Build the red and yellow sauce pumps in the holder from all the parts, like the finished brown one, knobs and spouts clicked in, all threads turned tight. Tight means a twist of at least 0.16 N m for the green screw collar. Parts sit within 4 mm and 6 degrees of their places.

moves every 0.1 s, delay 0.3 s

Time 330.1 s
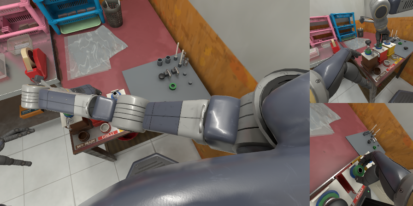C564 R429648326501600501575499567034t515520625i524569626m506569626r490543556l478542551e485591287 L384640274555579526508526404096t515512623i521394624m504394625r487393622l472396602e426622211 E478564

hold
R502500499500501500500t502510499i499494499m500496499
R502500499500502500500t500503500i500498500m500499500
R501500500500494500500t500499500i500501500m500501500
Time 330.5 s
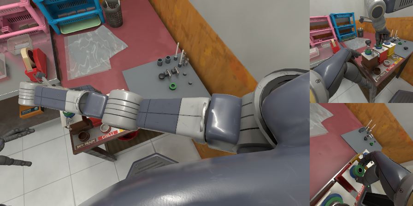C564 R429648326501600501580499561034t515520625i524569626m506569626r490543556l478542551e481585287 L384640273555579526508526404096t515512623i521394624m504394625r487393622l472396602e426622211 E478564

R502500500500484500500t500498500i500502500m500502500
R503500499500480500500t500497500i500503500m500504500
R502499499500479500500t500496500i500505500m500506500
R502499500500476500500t500495499i500508499m500507499r500500503l500500503
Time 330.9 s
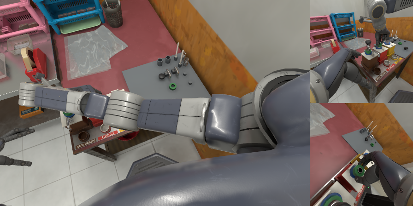C564 R429648326501600501576499565037t515518625i524571626m506570626r490543556l478542551e482586287 L384640273555579526508526404096t515512623i521394624m504394625r487393622l472396602e426622211 E478564

R502500500500465500500t500498499i500506499r500499504l500499504
R501500499499455500500t500500499i500503500m501503500r500498507l501498506
R502499498499452500500t500502500r500499504l500498503
R502499499499451501500i500499500r500500503l500499502e543525509
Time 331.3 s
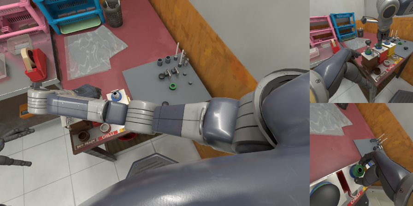C564 R429648326501600501547499588048t515514625i524577626m506576625r490543557l478542552e492600288 L384640273555579526508526404096t515512623i521394624m504394625r487393622l472396602e426622211 E478564

R501500499499451501500r500500502l500500502
R501499499500451500500
R501499499500451500500r500500502
R501499500499451501500r500499501
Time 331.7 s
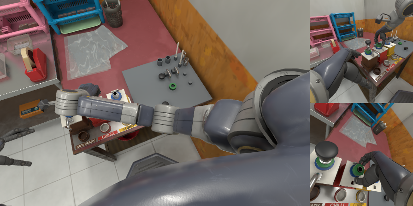C564 R429648326501600500474500597048t515515624i524579626m507579626r490542563l478540557e510613291 L384640273555579526508526404096t515512623i521394624m504394625r487393622l472396602e426622211 E478564

R501499500499451501500r500499501l500499501
R501499500499452501500r500499501
R501499501499452501500
R501499501499451500500l501500501
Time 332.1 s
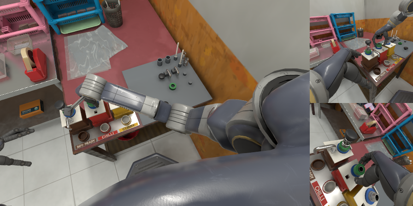C564 R429648325502600500415501553048t515515624i524578626m507579626r490541565l478540558e523618293 L384640273555579526508526404096t515512623i521394624m504394625r487393622l472396602e426622211 E478564

R501499500499451500500
R501499500499451500500
R501498500499451500500
R501497500498457500500
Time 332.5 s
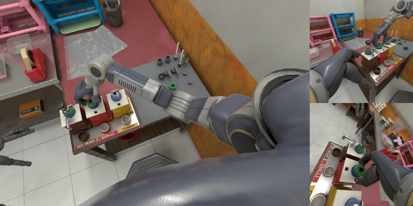C564 R429648325502600501402502481048t515515624i524578626m507579626r490540566l479539560e524613302 L384640273555579526508526404096t515512623i521394624m504394625r487393622l472396602e425622210 E478564

R501497499498476501500
hold
R502499499500499500500
hold
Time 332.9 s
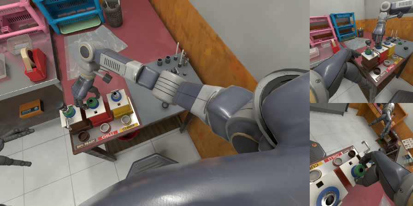C564 R429647325501600501435501424048t515515624i524578626m507579626r490540566l479539560e512600312 L384640273555579526508526404096t515512623i521394624m504394625r487393622l472396602e426622210 E478564

hold
hold
hold
R501500500
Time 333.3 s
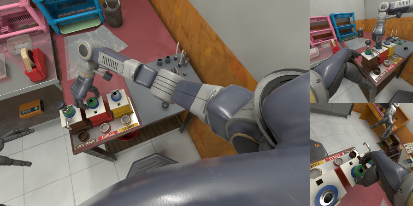C564 R429647325501600500437501423048t515515624i524578626m507579626r490540566l479539560e510598313 L384639273555579526508526404096t515512623i521394624m504394625r487393622l472396602e426622210 E478564

hold
hold
R501499500500489500500t500502500i500498500m500498500
R501500500500479500500t500505500i500495500m500494500
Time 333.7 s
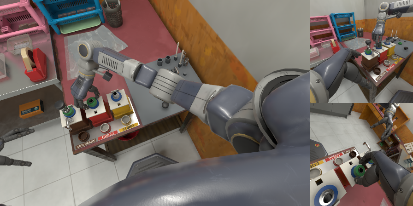C564 R429648325501600500437501423048t515515624i524578626m507579626r490540566l479539560e510598313 L384640273555579526508526404096t515512623i521394624m504394625r487393622l472396602e426622210 E478564

R500500499500476500500i500495500
R501499499500477500500t500504500i500494500m500494500
R502498499500486500500t500504500i500494500m500494500
Ri500499500m500499500
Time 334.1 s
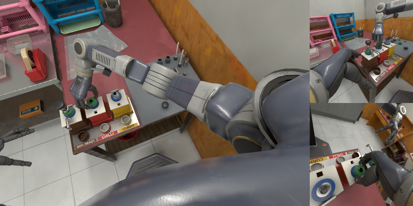C564 R429648326501600500458501409040t515519624i524574626m507574626r490540566l479539560e501589313 L384640273555579526508526404096t515512623i521394624m504394625r487393622l472396602e426622210 E478564

Ri499498499m500499499
Rt500508499i499497499m500497499r500500498l500500498
Rt500511498i499493499m500494498r500500497
R502499499501501500500l501500497
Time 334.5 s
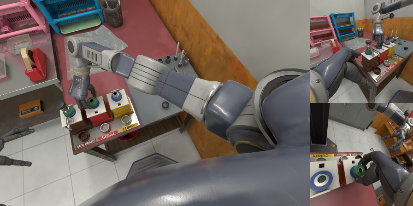C564 R429648326501600500470501405037t515520625i524572626m507572626r490540566l479539560e496583313 L384640273555579526508526404096t515512623i521394624m504394625r487393622l472396602e426622211 E478564

R502499499501510500500t501512498i500492499m500493498r500500497l501500497
R502499499500520500500r500500497
R502499499500525501500l500500498
R502499499500526501500r500500497l500500498e530527500
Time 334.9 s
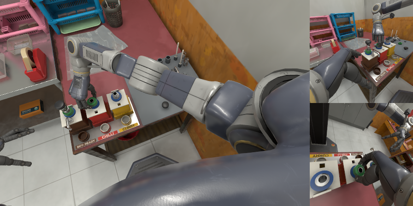C564 R429648326502600501467502406035t515521624i524572626m507571625r490540563l479539557e496584313 L384640273555579526508526404096t515512623i521394624m504394625r487393622l472396602e426622210 E478564

R502499499500533500500
R501500499500544500500r500501497l500501498
R501500499501550500500
R502499498501551500500
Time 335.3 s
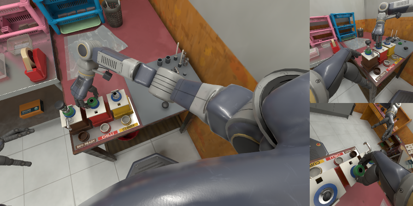C564 R429648326501600501433502426035t514521625i525571626m507571625r491540560l479539554e509597313 L384640273555579526508526404096t515512623i521394624m504394625r487393622l472396602e426622210 E478564

R502500498500551500500t503512497m499494498r499501498l500501498
R501500499501552500500
R500499499501552500500e496515468
R501500499501551500500t503512498r500502499l500501499e485511467
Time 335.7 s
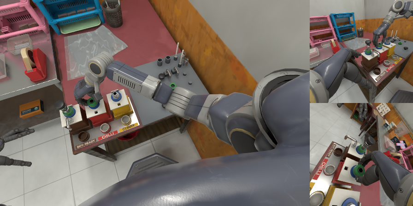C564 R429648326502600500400502502034t514521625i525571626m507571625r490541557l479541552e525614302 L384640273555579526508526404096t515512623i521394624m504394625r487393622l472396602e426622210 E478564

R501500499501552499500
R501500499501553499500
R501500499501554499500
R501500499501555499500
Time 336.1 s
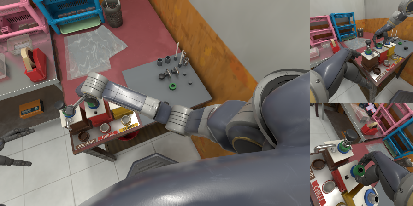C564 R429648326501600500424501565034t515521624i525571626m506571625r490542556l478542551e523618292 L384640273555579526508526404096t515512623i521394624m504394625r487393622l472396602e426622210 E478564

R501500499501554499500
R501500499501553498500
R500500499501549498500
R501500499500538499500
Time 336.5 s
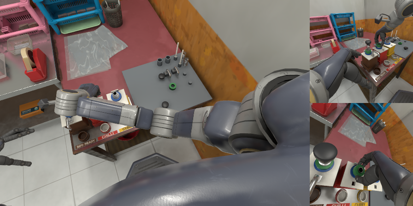C564 R429648326500600500507500600034t515520624i524571626m506570625r490543555l478542551e504611288 L384640273555579526508526404096t515512623i521394624m504394625r487393622l472396602e425622211 E478564

R501499498500528499500
R501500498500524499500
R501500498500523499500t505513498i498494499m500495499
R502499497499517499500
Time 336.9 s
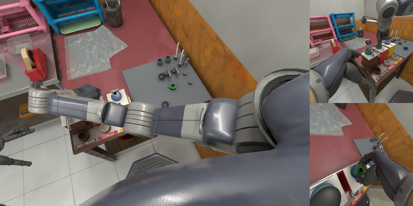C564 R429648327500600501559499581034t514521624i524570626m506570625r490543555l478542551e491600286 L384640274555579526508526404096t515512623i521394624m504394625r487393622l472396602e426622211 E478564

R502499497499507500500
hold
hold
R502500498499502499500t502508499i500495499m500496499
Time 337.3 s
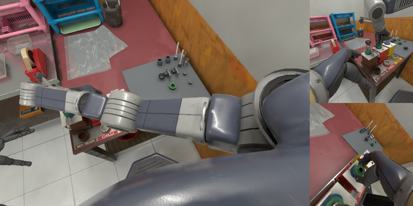C564 R429648326501600501579499561035t516521624i523571626m506571626r490543555l478542551e481585286 L384640274555579526508526404096t515512623i521394624m504394625r487393622l472396602e426622211 E478564

Rt500503500i500498500m500499500
R501500498500495500500t500499500i500501500m500501500
R502500499500486500500t500498500i500502500m500503500
R503500499500482500500t500497500i500504500m500504500
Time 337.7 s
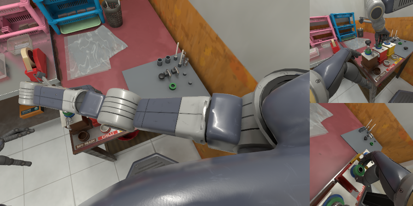C564 R428648326501600500580499560035t516521624i524572626m506571626r490543555l478542551e479583286 L384640273555579526508526404096t515512623i521394624m504394625r487393622l472396602e426622211 E478564

R503499499500481500500t500496500i500505500m500505500
R503499499500481500500t499495500i500505500m500505500r500499502l500499501
R502499499499473500500t499497500r500498506l501498505
R501500499499461500500t499499500r500498505l500498504
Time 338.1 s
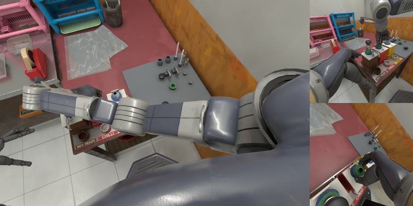C564 R429648326501600501566499575041t516518625i524575626m506574626r490543555l478542551e485593285 L384640273555579526508526404096t515512623i521394624m504394625r487393622l472396602e426622211 E478564

R501500499500455500500r500498507l501498506
R502499499500452500500
R502499499499451500500r500499505l501499504
R501499499499451501500r500500502
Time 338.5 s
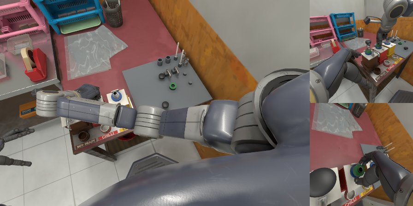C564 R429648326501600500523500597048t515515625i524579626m506578626r490541561l478540555e498606286 L384640273555579526508526404096t515512623i521394624m504394625r487393622l472396602e426622211 E478564

R500499499500451501500
R501499499500451501500
R501499500499451500500e519502512
R501499500499451500500
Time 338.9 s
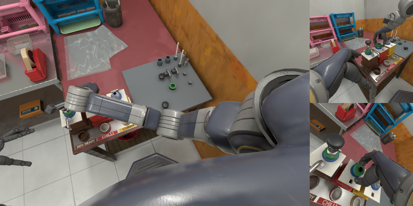C564 R429648326501600500442500582048t515515625i524579626m506578626r490540566l479539559e518618288 L384640273555579526508526404096t515512623i521394624m504394625r487393622l472396602e426622211 E478564

R501499501499452501500
R501499500499452501500
R501499500499451500500
R501499500499450500500
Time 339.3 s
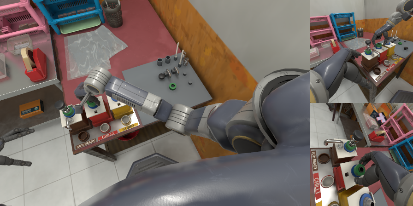C564 R429648325502600501404502529048t515515625i524579626m506578626r490540566l479539559e523618293 L384640273555579526508526404096t515512623i521394624m504394625r487393622l472396602e425622211 E478564

R501499501498451500500
R501498500498451500500
R501497499499464501500
R501497499499485501500
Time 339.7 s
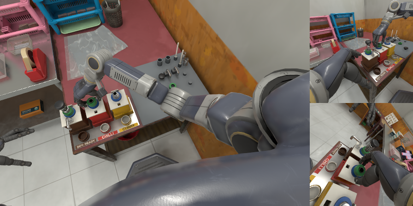C564 R429649326501600502410502456048t515515625i524579626m506578626r490540566l479539559e519611304 L384640273555579526508526404096t515512623i521394624m504394625r487393622l472396602e426622210 E478564

hold
R503499499500500500500
hold
Rt500501500i500498500m500498500
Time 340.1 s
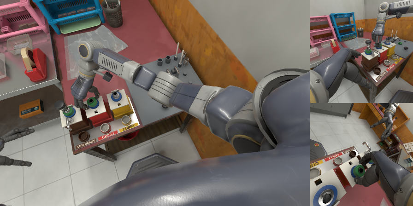C564 R429648325501600500436501423048t515515625i524579626m506578626r490540566l479539559e509599311 L384640273555579526508526404096t515512623i521394624m504394625r487393622l472396602e426622210 E478564

R501500500500493500500t500506500i500494500m500494500
R501500500500483500500
R501499499500478500500i500493500m500494500
R500499499500476500500t500505499i500493499m500499499
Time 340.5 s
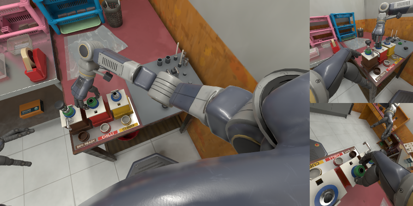C564 R429648326501600500438501422047t515515625i524578626m506577626r490540566l479539559e509599311 L384640273555579526508526404096t515512623i521394624m504394625r487393622l472396602e426622210 E478564

R501499499500481500500t500500499i500493499
Rt500503499i500496499m500497499
Rt500508499i499495499m500495499r500500499l500501499
Ri499497499r500500497l501500497
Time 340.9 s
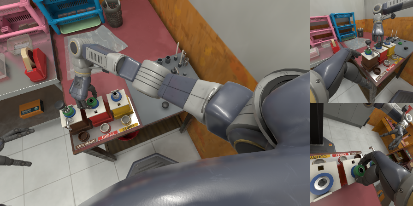C564 R428648326501600500466501406037t515520625i524572626m506572626r490540566l479539559e498587312 L384640273555579526508526404096t515512623i521394624m504394625r487393622l472396602e426622210 E478564

Rt500507499m500497499
Rt500507499i500496499r500500497l500500497
R502499499501505500500t500508499m500496499r500500497l500500498
R502499499501515500500i499495499l500500498
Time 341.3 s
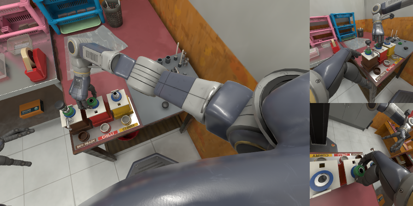C564 R429648326501600500470500405035t515520624i524571626m506571625r490540564l479539557e495583312 L384640273555579526508526404096t515512623i521394624m504394625r487393622l472396602e426622210 E478564

R502499499500522500500t501509499r500500497l501501498
R502499500500525500500l501501498
R502499500500528500500m500495499r500501497l500501498
R502499499500537500500l500501498
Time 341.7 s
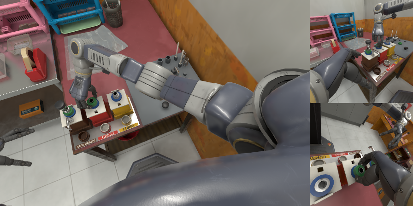C564 R429648326501600501456501410035t515520624i524571625m506571625r490540561l479539555e500590312 L384640273555579526508526404096t515512623i521394624m504394625r487393622l472396602e426622210 E478564

R501499499501547500500t501509498i499494499
R501499499501552500500t501510498r499501499l500501499
R502499499501553501500t502512498m500494498r499501499
R501500499501553501500
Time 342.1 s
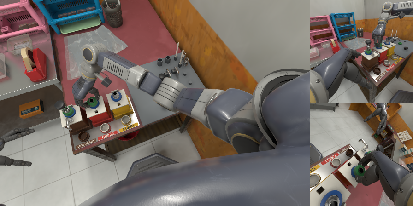C564 R429648326502600501417502444035t515521625i524571625m506571625r491541558l479541552e513604309 L384640273555579526508526404096t515512623i521394624m504394625r487393622l472396602e426622210 E478564

R500499499500552500500r500501499l500501499e503515471
R500499499500551500500i499493499e490511465
R501500499501551499500e482505468
R502500498501553499500
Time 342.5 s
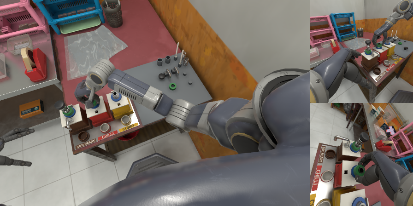C564 R429648326501600501402501522035t515521624i524571626m506571625r490542557l479541551e524617296 L384640273555579526508526404096t515512623i521394624m504394625r487393622l472396602e426622210 E478564

R501500499501554499500
R501500499501554499500
R501500499501554499500
R501500499501553499500
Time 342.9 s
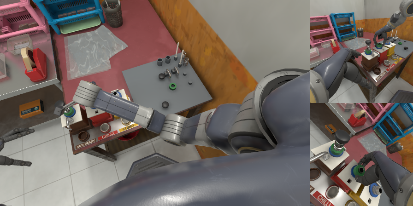C564 R429648326500600500448500585035t516521624i524571626m506571625r490542556l478542551e518619284 L384640273555579526508526404096t515512623i521394624m504394625r487393622l472396602e426622211 E478564

R501500499501551500500
R501500499501542500500
R501500499500530500500
R502499499500524500500
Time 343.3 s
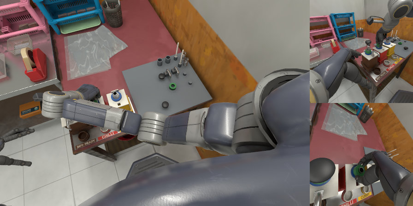C564 R429648326501600501536499593034t515521624i524570626m506571625r490542556l478542551e495606282 L384640274555579526508526404096t515512623i521394624m504394625r487393622l472396602e426622211 E478564

R502499499500523500500
R501500499500522500500
R502499499500514500500
R503499498500505500500
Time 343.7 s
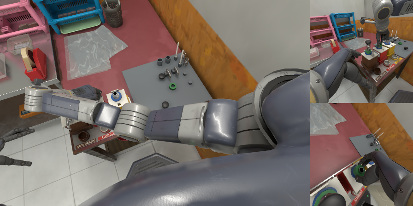C564 R429648326501600501568499574035t516521624i524570626m506571625r490542556l478542551e486596282 L384640273555579526508526404096t515512623i521394624m504394625r487393622l472396602e426622211 E478564

hold
hold
hold
hold
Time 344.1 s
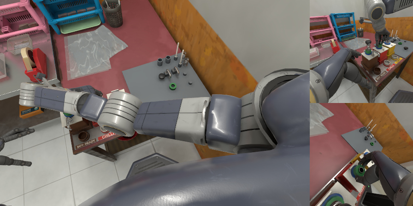C564 R429648326501600500579499561035t515521624i524570626m506571625r490542556l478542551e480584284 L384640273555579526508526404096t515512623i521394624m504394625r487393622l472396602e426622210 E478564

R503499499
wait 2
R503499499500502500500t500507499i500496499m500496499
Rt500501500i500499500m500499500
R503499499500495500500t500499500i500501500m500501500
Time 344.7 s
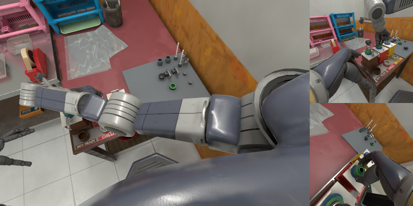C564 R429648326501600500579499561035t516521625i524570626m506571625r490542556l478542551e480585284 L384640273555579526508526404096t515512623i521394624m504394625r487393622l472396602e426622210 E478564

R503499499500486500500t500498500i499503500m500503500
R503499499500481500500t500497500i500504500m500504500
R502499499500480500500t499495500i500508500m500506500r500499501l500499501
R502500499500478500500i500506500r500497503
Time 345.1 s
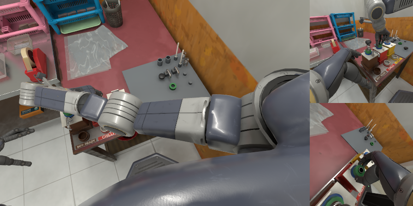C564 R429648326501600500576499565037t516519625i524571626m506572625r490542556l478542551e483591283 L384640273555579526508526404096t515512623i521394624m504394625r487393622l472396602e426622210 E478564

R501500500500469500500t499498500r500499506l501498505
R501500500500459501500r500499505l500499503
R502499500499454501500t500501500i500499500l501498506
R502499499499452500500r500500502l500499504
